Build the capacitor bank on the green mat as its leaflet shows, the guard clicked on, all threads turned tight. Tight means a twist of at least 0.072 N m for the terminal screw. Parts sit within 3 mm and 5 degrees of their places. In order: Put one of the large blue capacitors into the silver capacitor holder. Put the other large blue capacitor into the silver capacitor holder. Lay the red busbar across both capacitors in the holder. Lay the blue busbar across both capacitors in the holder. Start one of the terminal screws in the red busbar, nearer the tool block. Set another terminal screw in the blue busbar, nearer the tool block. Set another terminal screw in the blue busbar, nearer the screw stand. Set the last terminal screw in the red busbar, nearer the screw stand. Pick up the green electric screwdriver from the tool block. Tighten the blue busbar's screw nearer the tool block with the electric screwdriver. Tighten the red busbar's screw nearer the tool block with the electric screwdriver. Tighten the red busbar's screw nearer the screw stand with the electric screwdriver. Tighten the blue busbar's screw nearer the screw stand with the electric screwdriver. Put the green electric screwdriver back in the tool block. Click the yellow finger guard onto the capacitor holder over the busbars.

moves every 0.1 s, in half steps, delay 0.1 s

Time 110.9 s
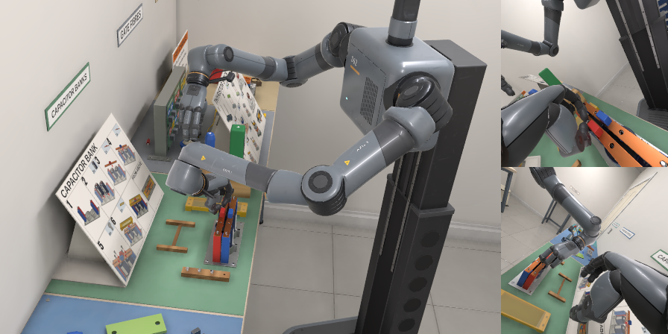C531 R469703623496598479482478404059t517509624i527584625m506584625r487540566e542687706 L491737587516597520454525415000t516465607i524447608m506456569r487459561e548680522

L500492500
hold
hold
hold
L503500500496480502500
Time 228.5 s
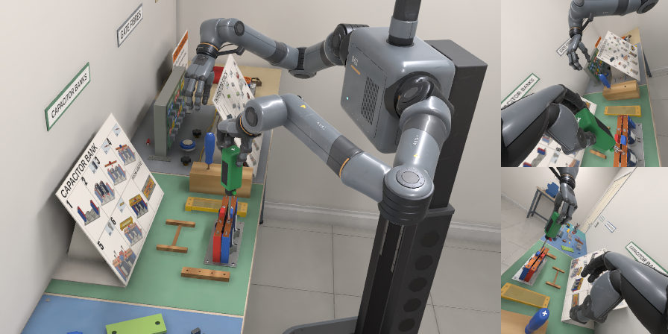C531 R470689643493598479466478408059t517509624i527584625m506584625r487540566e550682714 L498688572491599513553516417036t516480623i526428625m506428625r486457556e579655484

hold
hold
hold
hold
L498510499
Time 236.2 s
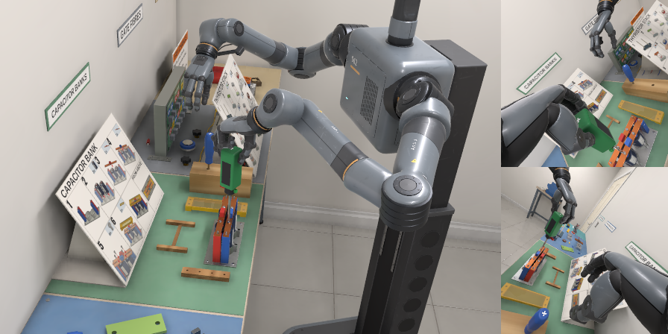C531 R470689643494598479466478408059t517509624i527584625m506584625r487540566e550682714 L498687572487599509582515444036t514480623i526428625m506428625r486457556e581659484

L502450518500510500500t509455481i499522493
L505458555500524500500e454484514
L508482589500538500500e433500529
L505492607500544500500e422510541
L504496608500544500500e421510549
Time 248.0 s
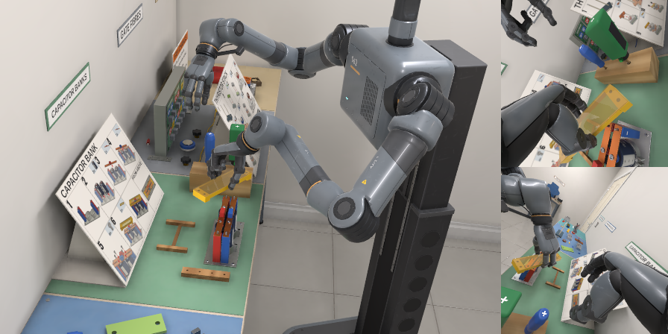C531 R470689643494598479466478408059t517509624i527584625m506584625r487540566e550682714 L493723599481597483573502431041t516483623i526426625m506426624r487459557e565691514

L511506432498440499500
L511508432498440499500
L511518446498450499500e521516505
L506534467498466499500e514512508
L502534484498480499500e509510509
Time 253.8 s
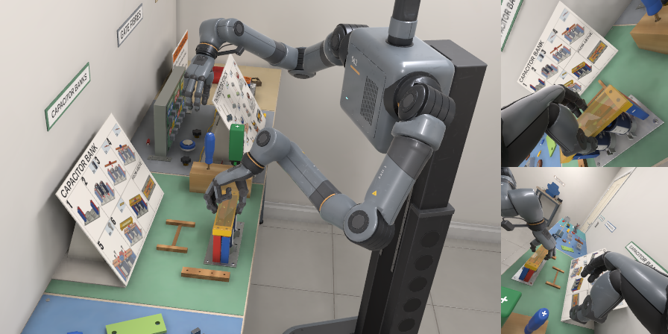C531 R470689643494598479466478408059t517509624i527584625m506584625r487540566e550682714 L495733581497597476599501489051t516488623i527420625m506421625r487458557e575699517

Lt501500501i500499500m500499500r500501505
L500488500r500500504
L500468500e489490495
L504450501r500500502e485488494
L510442503
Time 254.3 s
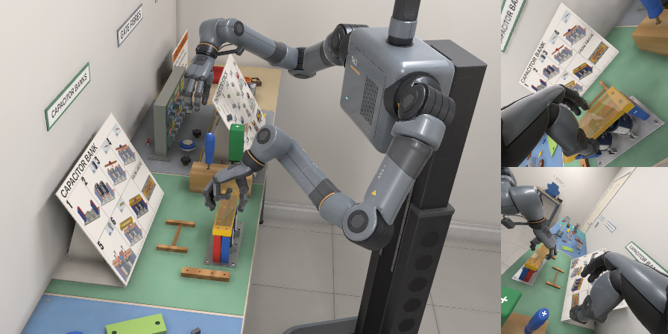C531 R470689643494598479466478408059t517509624i527584625m506584625r487540566e550682714 L495732581497597477599500489059t517491624i527416624m506416624r487459565e574698517

L531442508
L560444516
L572452519
L566460517
L545474512
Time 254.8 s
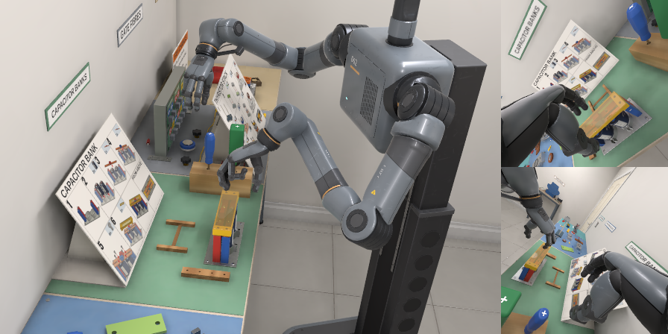C531 R470689643494598479466478408059t517509624i527584625m506584625r487540566e550682714 L506715584496597477599501488059t517491624i527416624m506416625r487460567e574699517

L518490505
hold
hold
hold
hold
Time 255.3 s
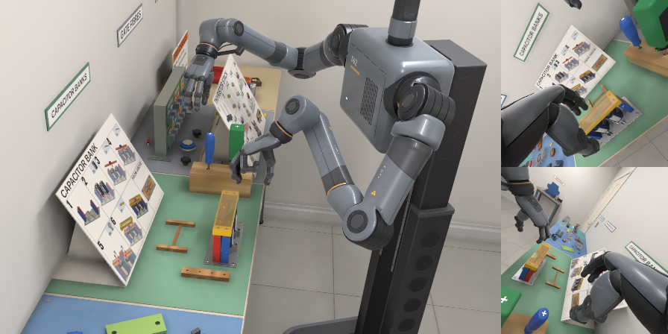C531 R470689643494598479466478408059t517509624i527584625m506584625r487540566e550682714 L512712585497597476599501488059t517491624i527416624m506416625r487460567e575700518

hold
hold
hold
hold
hold
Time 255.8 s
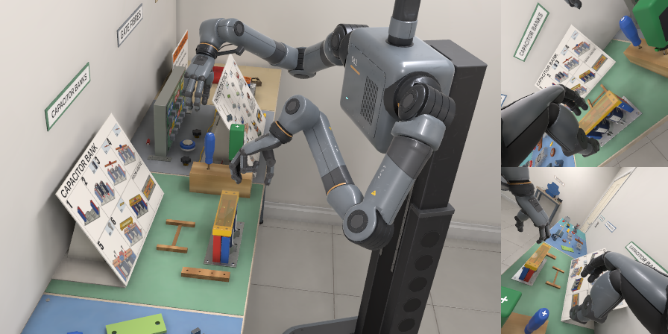C531 R470689643494598479466478408059t517509624i527584625m506584625r487540566e550682714 L512712585497597476599500488059t517491624i527416624m506416625r487460567e575700518

hold
hold
hold
hold
hold
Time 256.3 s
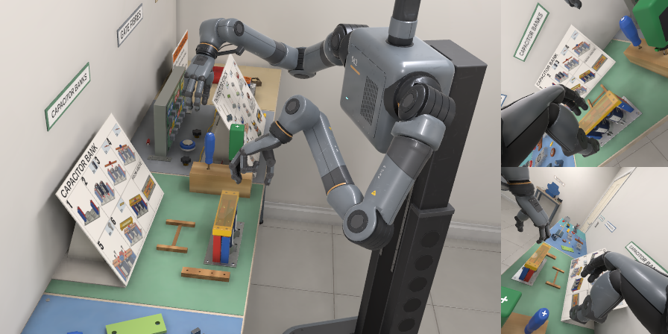C531 R470689643493598479466478408059t517509624i527584625m506584625r487540566e550682714 L512712585497597476599500488059t517491624i527416624m506416625r487460567e575700518

done
